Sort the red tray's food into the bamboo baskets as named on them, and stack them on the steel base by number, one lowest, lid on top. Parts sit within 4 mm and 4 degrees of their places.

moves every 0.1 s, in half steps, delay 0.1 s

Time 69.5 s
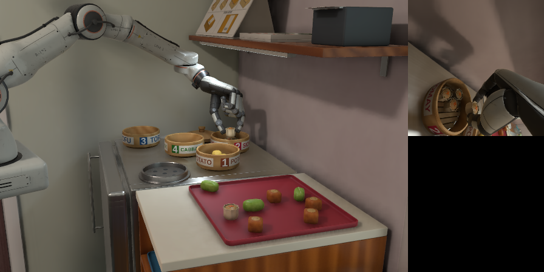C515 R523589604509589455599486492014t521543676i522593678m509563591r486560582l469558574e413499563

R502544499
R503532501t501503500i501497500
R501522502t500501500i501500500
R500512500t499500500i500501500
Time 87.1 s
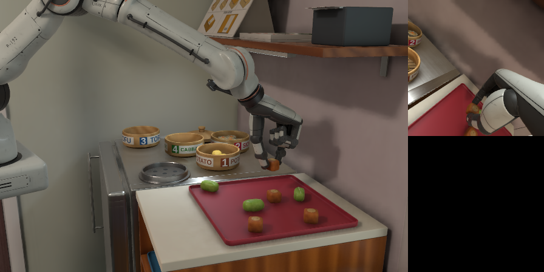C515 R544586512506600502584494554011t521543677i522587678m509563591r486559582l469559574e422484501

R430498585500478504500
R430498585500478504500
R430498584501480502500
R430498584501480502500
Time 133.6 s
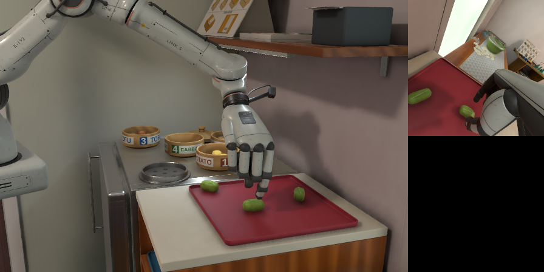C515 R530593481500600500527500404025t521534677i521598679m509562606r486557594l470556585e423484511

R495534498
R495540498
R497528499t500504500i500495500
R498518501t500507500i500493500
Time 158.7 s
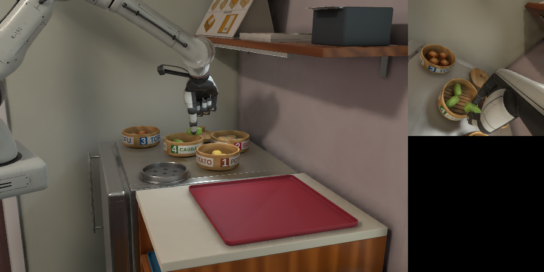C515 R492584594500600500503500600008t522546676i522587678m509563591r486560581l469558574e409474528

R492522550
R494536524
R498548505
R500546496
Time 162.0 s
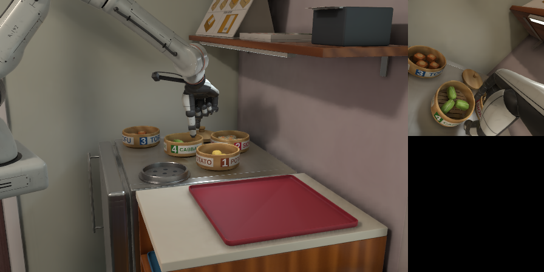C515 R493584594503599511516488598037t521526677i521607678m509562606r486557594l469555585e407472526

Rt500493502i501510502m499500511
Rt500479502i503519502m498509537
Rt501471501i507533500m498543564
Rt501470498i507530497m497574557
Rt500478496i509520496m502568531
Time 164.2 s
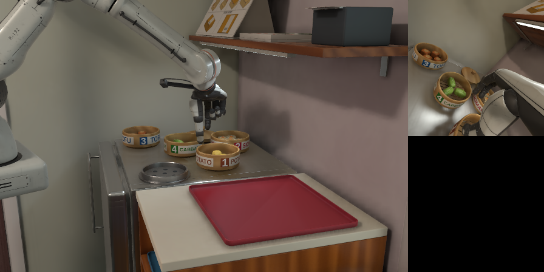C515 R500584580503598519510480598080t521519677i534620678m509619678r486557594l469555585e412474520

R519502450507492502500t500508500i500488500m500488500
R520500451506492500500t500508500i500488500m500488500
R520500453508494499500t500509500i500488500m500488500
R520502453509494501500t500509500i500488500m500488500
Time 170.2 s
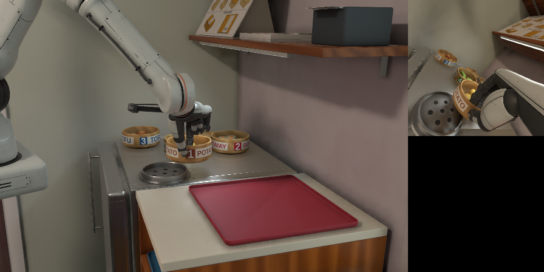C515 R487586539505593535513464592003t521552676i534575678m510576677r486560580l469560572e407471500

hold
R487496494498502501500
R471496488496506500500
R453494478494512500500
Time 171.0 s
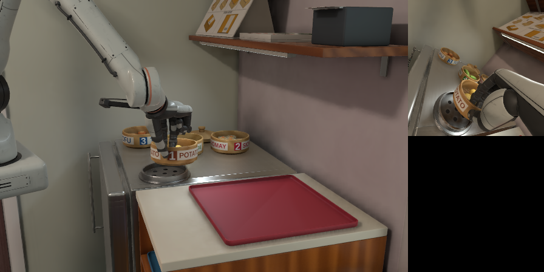C515 R472585532509595528525470592003t521552676i534575678m510576677r486560580l469560572e394463500

R466500485493504503500
R485500495493500503500
R496500501494498502500
R501506502496500501500
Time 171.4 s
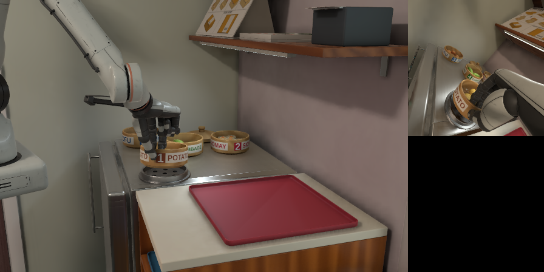C515 R466586529509597523529475593003t521552676i534575678m510576677r486560580l469560572e386460502

R498512501498500501500
R499512503
R501508504
R500506506502500499500
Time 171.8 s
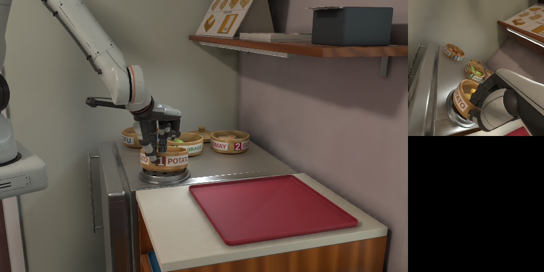C515 R466588529508597521529477593003t521552676i534575678m510576677r486560580l469560572e387460502

R500504506
R499508503504500499500
R499512496507500497500
R497512493t503522493m498489494r499501499
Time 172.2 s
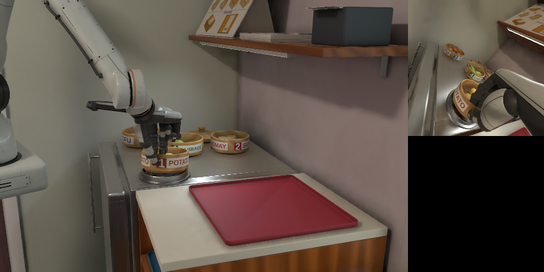C515 R467590530509597523528475593003t521552676i534575678m510576677r486560580l469560572e389461501

R497510493504500499500t502517495i498492497m499492496
R495510493504500499500t501506498i499497499m500497498r500501500
R496508495504500499500t500499500i500501500m501500500r501499500
R499502496t500499500i500502500m500501500
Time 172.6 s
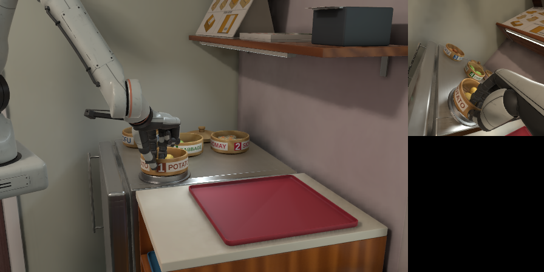C515 R466593529510596527528472592004t521551676i533576678m510576678r486561579l469560572e392462499

Rt500498500i500502500m500502500
Rt500498500i500502500m500502500
Rt500494500i500507500m500507500r500500502l500499502
Rt500494500i500510500m500510500r499499505
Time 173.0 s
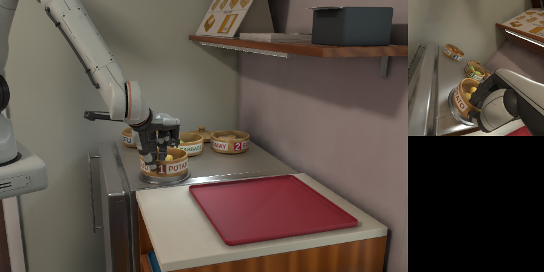C515 R466593528510596527528471592009t521548676i534578678m510579678r487560580l469560572e393463499

Rt500497500m499508500l501497507
Rr500498509l501499504
Rr500499507l501498507
R498500501r500499506l501499506
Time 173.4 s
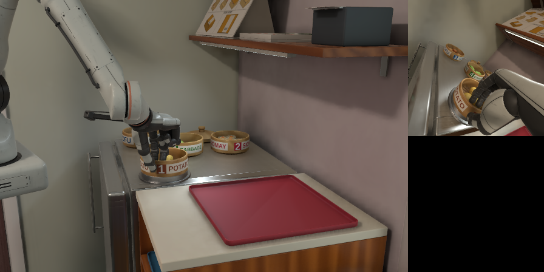C515 R466593528510596527528471592022t521544676i534588678m509588678r486557588l469557578e393463499

Rl501498504
Rr500500503l500500502
R500500500l500500501
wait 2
R498480501
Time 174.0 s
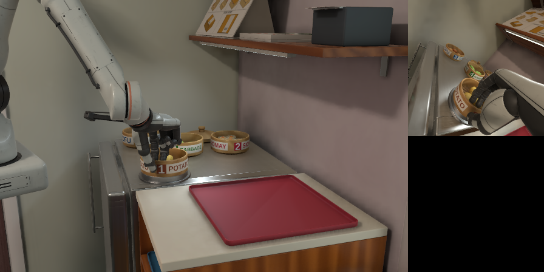C515 R466593528510596527528471592022t521544676i534588678m509588678r486557593l469556584e393463499

R499460503
R504452509
R513456523500502500500
R529470547503506501500
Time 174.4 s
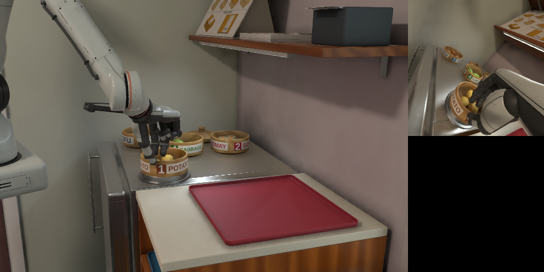C515 R467587529510596527528471592022t521544676i534588678m509588678r486557594l469556584e388461500

R542486569504510499500
R552498583504514499500
R557502589503518497500
R557504591503518497500
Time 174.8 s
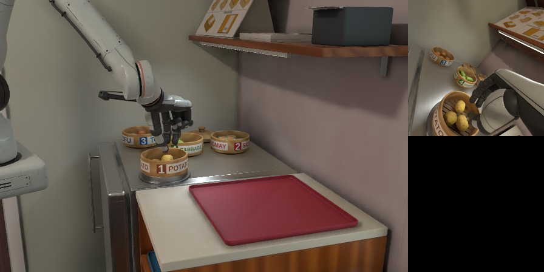C515 R476583543511595528534470589022t521544676i534588678m509588678r486557594l469556584e389461505

R556504592505520496500
R556504592504520494500
R556506592504520494500
R557504591504520494500
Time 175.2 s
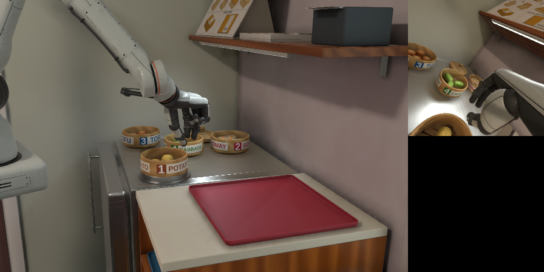C515 R489584563516595528546468583022t521544676i534588678m509588678r486557594l469556584e394463512

R556504592504520494500
R556504592504518494500
R554504588505518496500
R548506578505516496500
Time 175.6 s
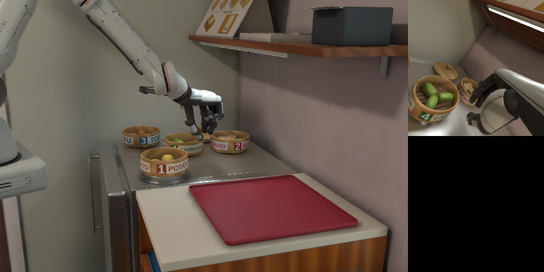C515 R502585584521594527556466575022t521544676i534588678m509588678r486557594l469556584e401467521

R540508564502512495500
R528508545502508495500
R517508528
R509506512
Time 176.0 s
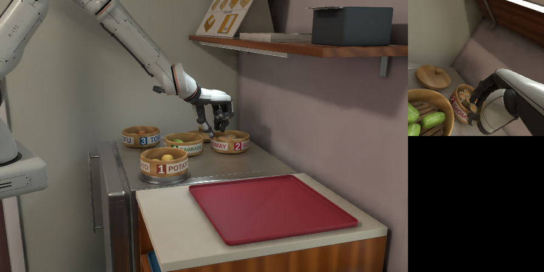C515 R511587599524593527563464569022t521544676i534588678m509588678r486557594l469556584e406472528

hold
hold
R499498498
R499502498
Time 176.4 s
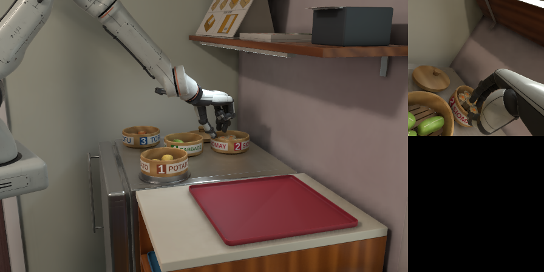C515 R512588600525593527563463568022t521544676i534588678m509588678r486557594l469556584e407473529

R500516500
R501532502
R501536502
R498528501500500500500t500502500i500498500m500497500
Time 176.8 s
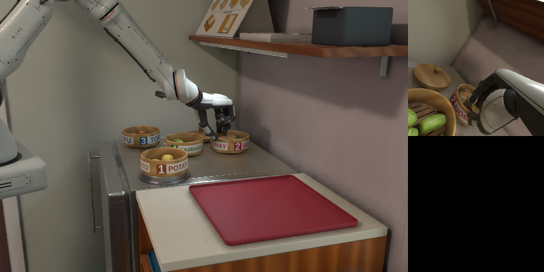C515 R513592601525593527563463569022t521544676i534588678m509588678r486557594l469556584e409475530

R497518499t500504500i500496500m500495500
R499508498i500496500m500495500
R499502498t500503500i500496500m500495500
Rt500503500i500495500m500495500
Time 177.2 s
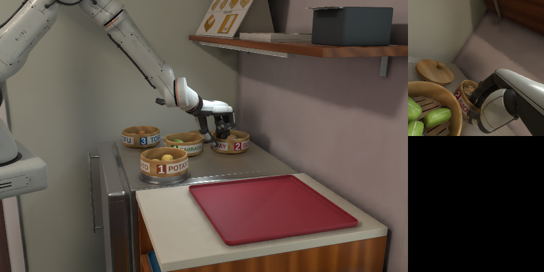C515 R513596601525593527563463569015t521547676i534585678m509584678r486557594l469556584e412477531

R497498499t500503500m500495500
Rt500503500i500495500m500495500
Rt500504500i500495500m500495500
Rt500499500i500495500m500499500
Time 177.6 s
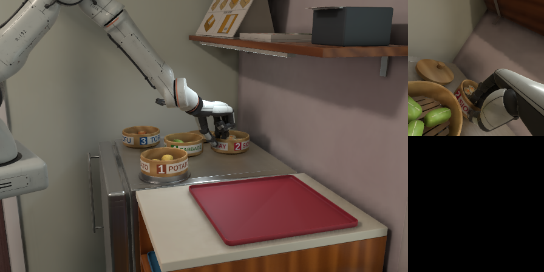C515 R513597601525593527563463568007t522550676i534580678m509578678r486557594l469556584e412477531

Rt501508497i499497498m500496497r500500499l501500499
Rt502518494i498493496m499492495r500500496l501501496
Rt502526491i497490495m499489494
Rt502524492r500500496l501501496
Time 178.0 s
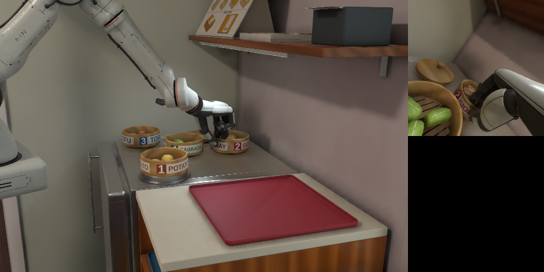C515 R513597601525593527563463569004t522551676i534578677m509577677r486557592l470556583e412477531

Rr500500496l501501497
Rr500500496l501501497
R499494498i498489496r500501496l500501497
Rr500501496l500500497
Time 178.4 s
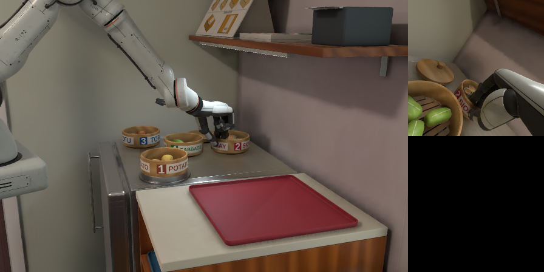C515 R513597601525593527563463569003t521553676i533578677m509577677r486557587l470557578e412477531

Rt502522492r500501496l500501497
hold
Rr499501497l500501497
hold
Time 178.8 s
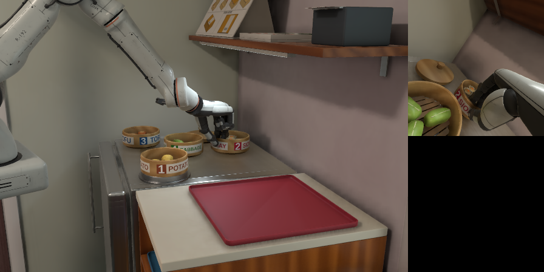C515 R513596601525593527563463569003t521553676i533578678m509577678r486558582l470559574e412477531

R499494498
R499492498r500502499l500501499
R499486498
R497476499
R497466499
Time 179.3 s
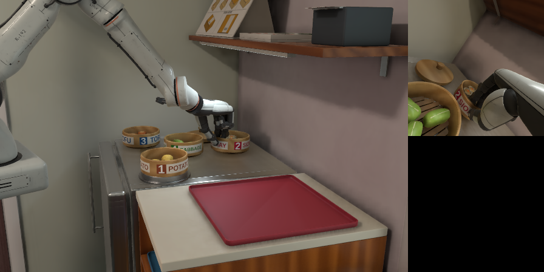C515 R513595601525593527563463569003t521553676i533578678m509577678r486560580l469560572e411476531

R497460499
R497458497
R495458493
R488454481502498499500
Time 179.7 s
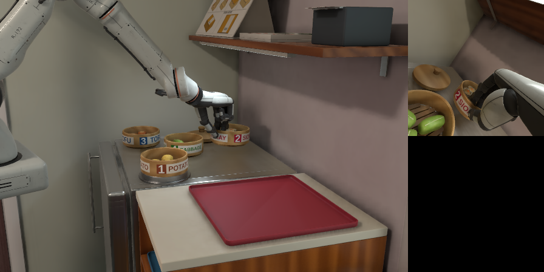C515 R513588600525593527563463569003t521553676i533578678m509577678r486560580l469560572e407473529

R475450463502494499500
R459454441500492500500
R448468424500490500500
R443482415500490500500
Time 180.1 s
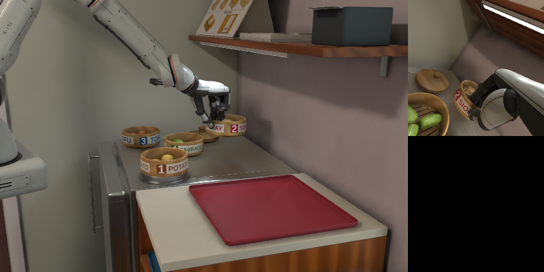C515 R507578593525593528560463571003t521553676i533578678m509577678r486560580l469560572e399466524

R440490412501488502500
R439492410501488502500
R440494412501488502500
R440494412501488502500
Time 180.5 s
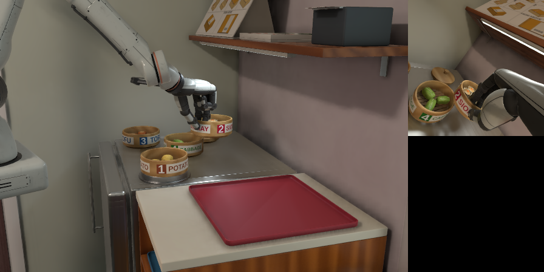C515 R495575574523593530554462575003t521553676i533578678m509577678r486560580l469560572e390461515

R440494412501488502500
R440494412499488503500
R440494412500488504500
R444494419500488504500
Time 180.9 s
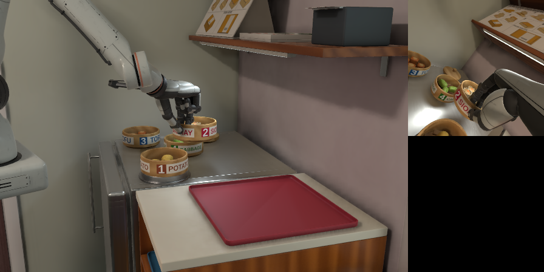C515 R482574555521592532547462579003t521553676i533578678m509577678r486560580l469560572e381458509

R451494431501490502500
R462496448499492503500
R475498463499494503500
R485498478
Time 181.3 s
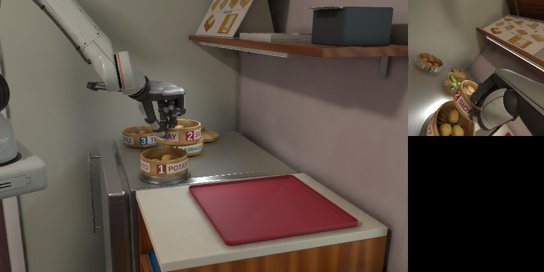C515 R471573540519592533542462582003t521553676i533578678m509577678r486560580l469560572e376457506

R494500491501498502500
hold
hold
hold
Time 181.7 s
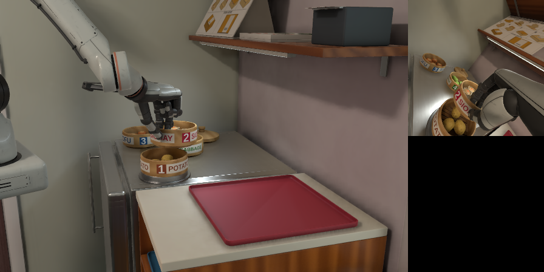C515 R469573537517593533541462583003t521553676i533578678m509577678r486560580l469560572e376457505

R497496499
hold
R493498494496498501500
R489498487493498505500
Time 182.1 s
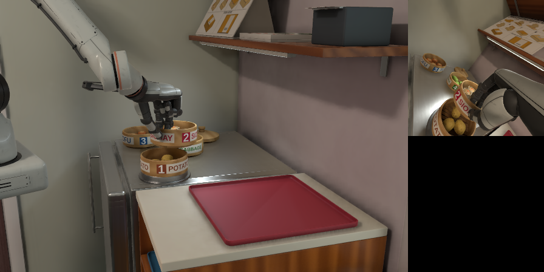C515 R469573537517593533541463583003t521553676i533578678m509577678r486560580l469560572e376457505

R480496478493498505500
R476498471493498505500
R476500473493498505500
R482502477493498505500
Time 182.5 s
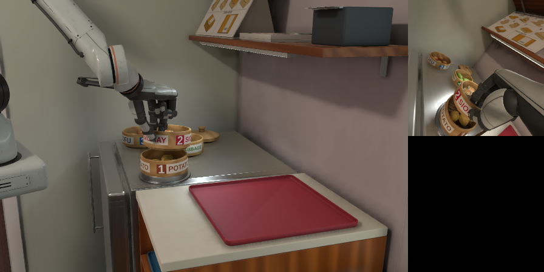C515 R465573532513595527541470586003t521553676i533578678m509577678r486560580l469560572e373456505

R489508487
R497514497
R499514503
R501508504
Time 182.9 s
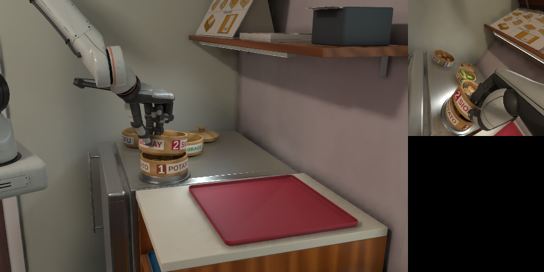C515 R463576529511596525541473587003t521553676i533578678m509577678r486560580l469560572e373456505

R502506506
R503504507501500497500
R501508502503500497500
R497510497505500496500
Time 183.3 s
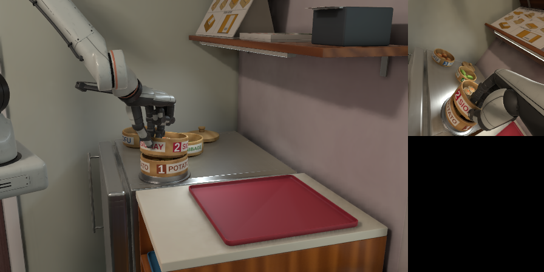C515 R464578531512596525541472587003t521553676i533578678m509577678r486560580l469560572e375456505

R495512493507500497500
R495512493t501516495i499492497m499491496
R495510493504500499500t500506498i500497499m500497499
R496506495t500499500i500501500m500501500
